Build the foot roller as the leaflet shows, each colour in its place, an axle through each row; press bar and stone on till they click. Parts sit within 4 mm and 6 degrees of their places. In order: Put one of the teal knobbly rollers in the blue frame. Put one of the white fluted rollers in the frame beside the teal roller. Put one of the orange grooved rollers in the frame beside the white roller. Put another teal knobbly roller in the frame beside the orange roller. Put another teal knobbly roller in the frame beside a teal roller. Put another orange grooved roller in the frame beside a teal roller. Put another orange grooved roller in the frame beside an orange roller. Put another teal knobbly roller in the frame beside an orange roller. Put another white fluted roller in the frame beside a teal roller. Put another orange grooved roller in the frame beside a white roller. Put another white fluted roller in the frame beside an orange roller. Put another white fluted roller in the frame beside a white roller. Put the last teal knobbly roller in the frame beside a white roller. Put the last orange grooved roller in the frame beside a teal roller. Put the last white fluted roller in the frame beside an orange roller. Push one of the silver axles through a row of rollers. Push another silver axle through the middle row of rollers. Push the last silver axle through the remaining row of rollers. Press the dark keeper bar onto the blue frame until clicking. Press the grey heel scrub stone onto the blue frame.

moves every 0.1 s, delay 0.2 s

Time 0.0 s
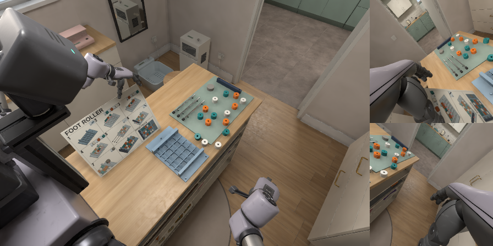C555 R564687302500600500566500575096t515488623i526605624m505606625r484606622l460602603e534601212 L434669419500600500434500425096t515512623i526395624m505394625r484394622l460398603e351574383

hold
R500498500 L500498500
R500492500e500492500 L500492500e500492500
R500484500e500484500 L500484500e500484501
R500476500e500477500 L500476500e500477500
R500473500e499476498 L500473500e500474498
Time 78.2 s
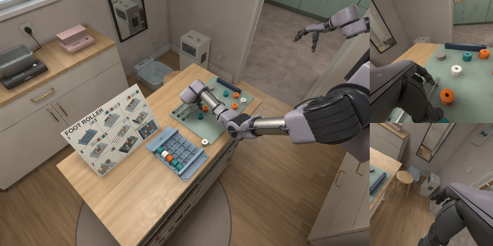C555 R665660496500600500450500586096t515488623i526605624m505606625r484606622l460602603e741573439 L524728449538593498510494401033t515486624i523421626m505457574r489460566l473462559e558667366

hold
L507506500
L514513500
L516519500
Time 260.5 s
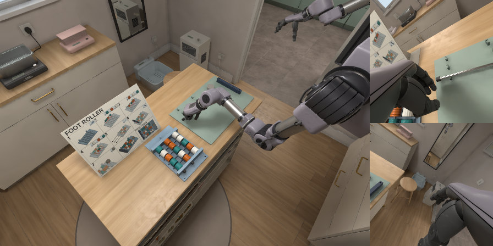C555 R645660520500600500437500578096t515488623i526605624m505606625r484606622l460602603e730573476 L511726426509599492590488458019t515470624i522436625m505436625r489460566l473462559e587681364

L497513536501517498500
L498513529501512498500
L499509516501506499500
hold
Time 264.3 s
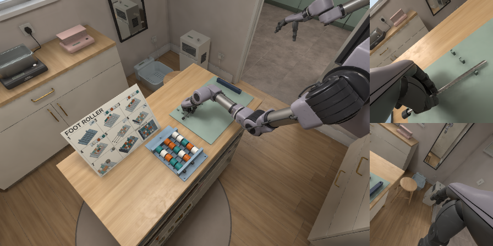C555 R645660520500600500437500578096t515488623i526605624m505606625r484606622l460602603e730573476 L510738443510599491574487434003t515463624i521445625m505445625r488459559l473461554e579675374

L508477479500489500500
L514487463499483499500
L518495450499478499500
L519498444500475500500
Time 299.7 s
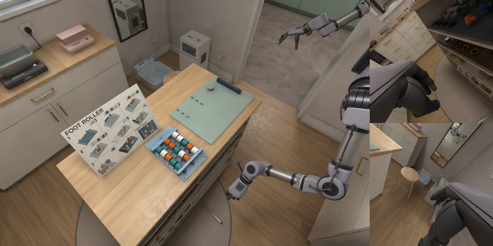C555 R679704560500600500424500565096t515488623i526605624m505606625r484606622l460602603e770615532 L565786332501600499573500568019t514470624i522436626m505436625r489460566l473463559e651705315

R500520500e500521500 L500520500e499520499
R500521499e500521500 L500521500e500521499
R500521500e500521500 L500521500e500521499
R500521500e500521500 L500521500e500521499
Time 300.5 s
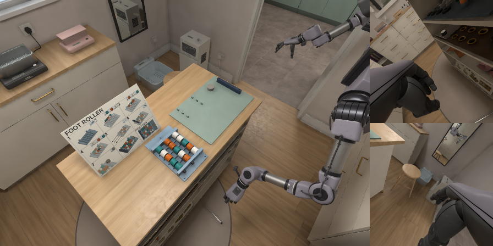C555 R679721560500600500424500565096t515488623i526605624m505606625r484606622l460602603e770633532 L565804332501600499573500568019t514470624i522436626m505436625r489460566l473463559e651723315

R500521500e500521500 L500520500e500520500
R500521500e500521500 L500521500e500521501
R500521500e500521500 L500521500e500521499
R500520500e500521500 L500521500e500521499
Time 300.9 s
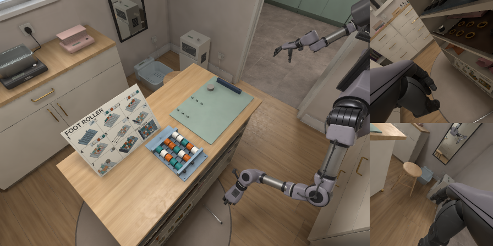C555 R679730560500600500424500565096t515488623i526605624m505606625r484606622l460602603e770642532 L565813332501600499573500568019t514470624i522436626m505436625r489460566l473463559e650731315

R500523500e500522500 L500523500e500522500
R500522500e500522500 L500522500e500522500
R500522500e500522500 L500522500e500522500
R500521500e500522500 L500521500e500521500
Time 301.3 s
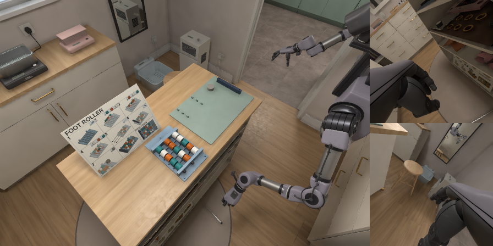C555 R679739560500600500424500565096t515488623i526605624m505606625r484606622l460602603e770651532 L565822332501600499573500568019t514470624i522436626m505436625r489460566l473463559e650740315

R500521500e500521500 L500521500e500521500
R500520500e500521500 L500520500e500520499
R500521500e500521500 L500521500e500521499
R500522500e500522500 L500521500e500521500
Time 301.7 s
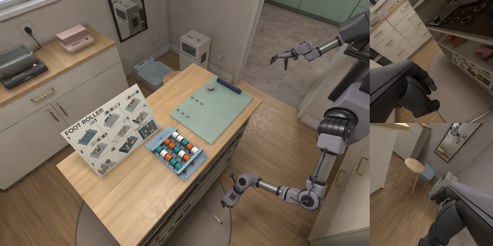C555 R679748560500600500424500565096t515488623i526605624m505606625r484606622l460602603e770660532 L565830332501600499573500568019t514470624i522436626m505436625r489460566l473463559e650749315

R500520500e500521500 L500520500e500521499
R500517500e502520499 L500518500e499519497
R500514500e502519498 L500515500e498516496
R500511500e501514499 L500511500e499512497
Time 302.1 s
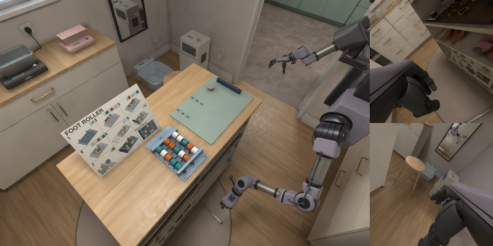C555 R679756560500600500424500565096t515488623i526605624m505606625r484606622l460602603e770669532 L565839332501600499573500568019t514470624i522436626m505436625r489460566l473463559e650757314

R500508500e500509500 L500507500e499508499
R500504500 L500504500
hold
hold
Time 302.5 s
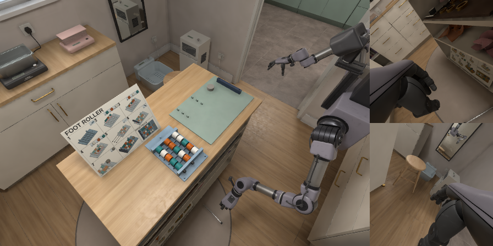C555 R679759560500600500424500565096t515488623i526605624m505606625r484606622l460602603e770673532 L565842332501600499573500568019t514470624i522436626m505436625r489460566l473463559e650761313

hold
R500501500
R500503500 L500502500
R500506500e500506500 L500506500e499506500
R500510500e501511500 L500510500e499510499
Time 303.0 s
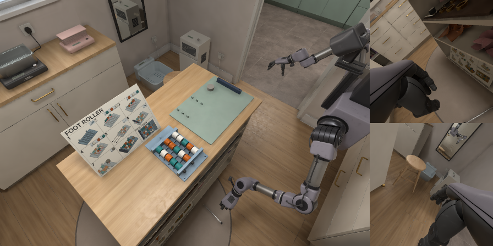C555 R679760560500600500424500565096t515488623i526605624m505606625r484606622l460602603e770673532 L565842332501600499573500568019t514470624i522436626m505436625r489460566l473463559e650761313

R500513500e501515500 L500513500e499514499
R500516500e500517500 L500516500e499517500
R500521500e500521500 L500521500e500521501
R500524500e499522501 L500524500e500523502
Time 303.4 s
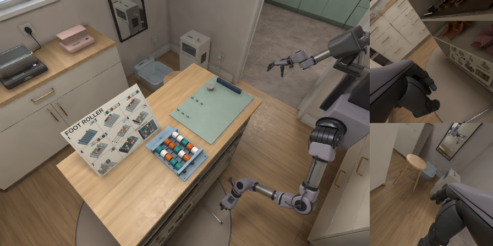C555 R679764560500600500424500565096t515488623i526605624m505606625r484606622l460602603e770678532 L565847332501600499573500568019t514470624i522436626m505436625r489460566l473463559e650767313

R500527500e498523501 L500527500e501526504
R500527500e498523501 L500527500e501526504
R500524500e499523501 L500524501e500524502
R500521500e500521500 L500521500e500521500
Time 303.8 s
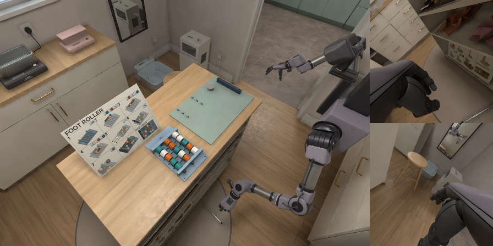C555 R679775560500600500424500565096t515488623i526605624m505606625r484606622l460602603e770688532 L565857332501600499573500568019t514470624i522436626m505436625r489460566l473463559e650777315

R500521500e500521500 L500521500e500521500
R500522500e500521500 L501522500e500521500
R500521500e500521500 L501521500e500521499
R500522500e500522500 L500522500e500522500
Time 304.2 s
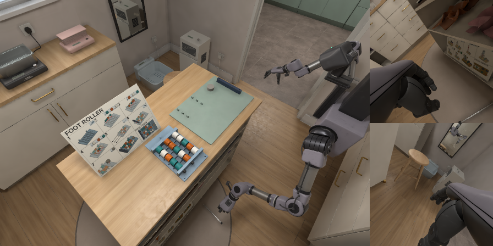C555 R679784560500600500424500565096t515488623i526605624m505606625r484606622l460602603e770696532 L565866332501600499573500568019t514470624i522436626m505436625r489460566l473463559e651786315

R500521500e500521500 L500521499e499521499
R500522500e500521500 L500522500e500522500
R500522500e500522500 L500522500e500522500
R500521500e500521500 L500521500e499521500
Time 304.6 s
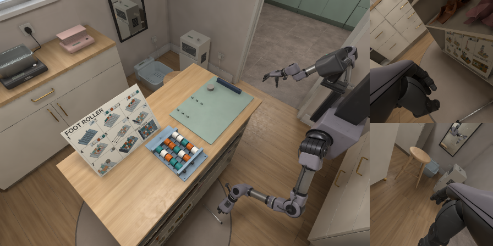C555 R679793560500600500424500565096t515488623i526605624m505606625r484606622l460602603e770705532 L565875332501600499573500568019t514470624i522436626m505436625r489460566l473463559e651795315

R500519500e500520500 L500520500e499520499
R500522500e500522500 L500523500e500522501
R500522500e500522500 L500522500e500522500
R500521500e500521500 L500520500e499521499
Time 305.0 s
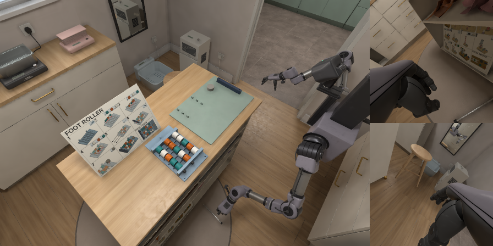C555 R679801560500600500424500565096t515488623i526605624m505606625r484606622l460602603e770714532 L565884332501600499573500568019t514470624i522436626m505436625r489460566l473463559e651804315

R500520500e500521500 L500520500e499520499
R500520499e500521500 L500520500e499520499
R500522500e500522500 L500522500e500522501
R500522500e500522500 L500522500e500522500
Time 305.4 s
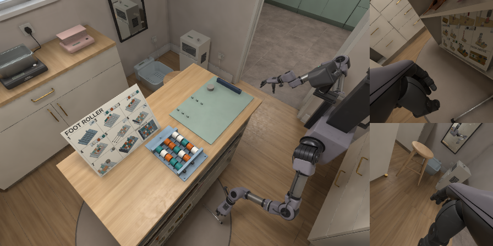C555 R679810560500600500424500565096t515488623i526605624m505606625r484606622l460602603e770723532 L565893332501600499573500568019t514470624i522436626m505436625r489460566l473463559e650812314

R500522500e500521500 L500522500e500522500
R500522500e500522500 L500522500e500522500
R500522500e500522500 L500522500e500522500
R500522500e500522500 L500522500e500522500
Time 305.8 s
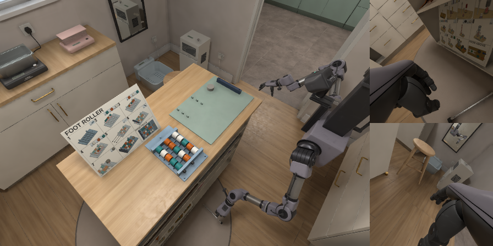C555 R679819560500600500424500565096t515488623i526605624m505606625r484606622l460602603e770732532 L565902332501600499573500568019t514470624i522436626m505436625r489460566l473463559e651821315

R500521500e500522500 L500521500e499521500
R500522500e500521500 L500522500e500522500
R500522500e500522500 L500522500e500522500
R500522500e500522500 L500522500e500522500
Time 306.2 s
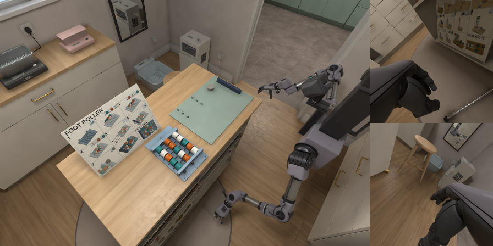C555 R679828560500600500424500565096t515488623i526605624m505606625r484606622l460602603e770741532 L565911332501600499573500568019t514470624i522436626m505436625r489460566l473463559e650830315

R500521500e500522500 L500521500e499521499
R500521500e500521500 L500521500e499521499
R500521500e500522500 L500521500e500521499
R500519500e501521499 L500519500e499520498
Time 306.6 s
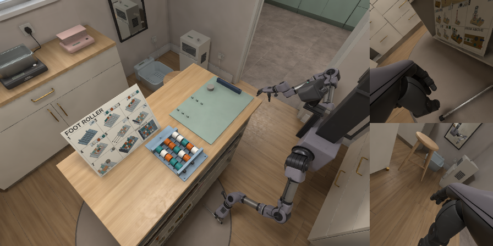C555 R679837560500600500424500565096t515488623i526605624m505606625r484606622l460602603e770750532 L565920332501600499573500568019t514470624i522436626m505436625r489460566l473463559e650839314

R500516500e502520499 L500516500e498517496
R500513500e502516499 L500513500e498514497
R500509500e501510499 L500509500e499509498
hold
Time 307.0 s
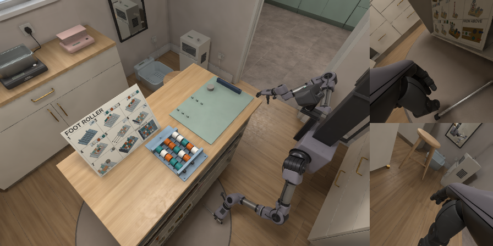C555 R679845560500600500424500565096t515488623i526605624m505606625r484606622l460602603e770758532 L565927332501600499573500568019t514470624i522436626m505436625r489460566l473463559e650847313

hold
hold
hold
L499510501
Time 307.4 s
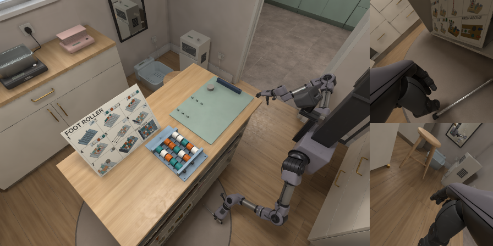C555 R679846560500600500424500565096t515488623i526605624m505606625r484606622l460602603e770759532 L565929332501600499573500568019t514470624i522436626m505436625r489460566l473463559e650848313

L497519502
L497526504
L496529504
L496529503
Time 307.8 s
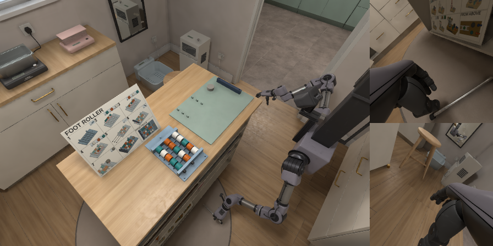C555 R679846560500600500424500565096t515488623i526605624m505606625r484606622l460602603e770759532 L564935332501600499573500568019t514470624i522436626m505436625r489460566l473463559e651853319

L497527503
L497524503500500500500
L498521502
L498517502
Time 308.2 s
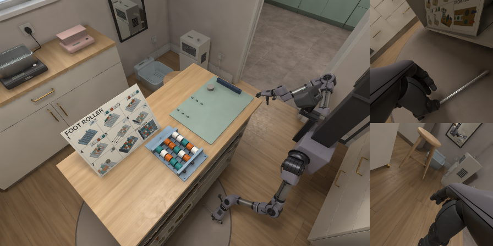C555 R679846560500600500424500565096t515488623i526605624m505606625r484606622l460602603e770759532 L563948334501600499573500568019t514470624i522436626m505436625r489460566l473463559e650859329

L498513501
L499508500
hold
hold
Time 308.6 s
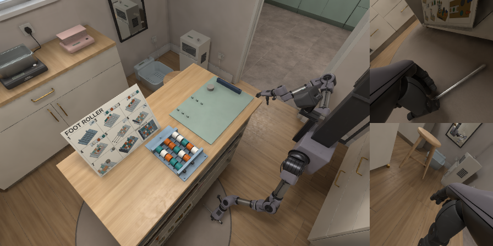C555 R679846560500600500424500565096t515488623i526605624m505606625r484606622l460602603e770759532 L562952334501600499573500568019t514470624i522436626m505436625r489460566l473463559e648862334

hold
L500501500
L500503500
L500505500
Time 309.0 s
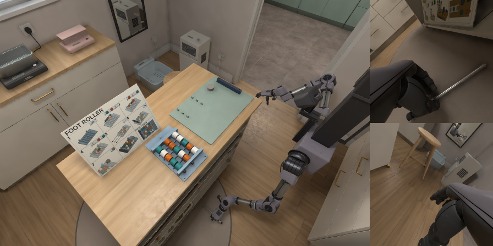C555 R679846560500600500424500565096t515488623i526605624m505606625r484606622l460602603e770759532 L562952334501600499573500568019t514470624i522436626m505436625r489460566l473463559e648862334

L500505500
L500504500
hold
L500502501
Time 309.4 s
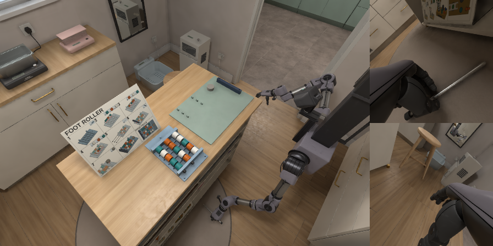C555 R679846560500600500424500565096t515488623i526605624m505606625r484606622l460602603e770759532 L562954334501600499573500568019t514470624i522436626m505436625r489460566l473463559e648862336

L500500500
hold
hold
L500500501
